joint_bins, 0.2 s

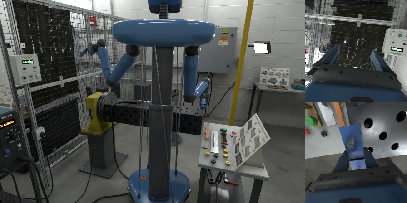R joints 35 -4 114 0 -110 -20, 344 -405 218, -1 0 -100, 27 96 0, 45. L joints 60 35 135 1 -105 0, 347 675 670, 46 78 -42, -86 50 0, 94. Torso joints 769. Base. Camera -1322 13 791, 95 4 -31, 4 -100 1

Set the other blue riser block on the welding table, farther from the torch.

108 115 136 128 132 148 95 127 128 128 127 128 128 255 128 128 128 128
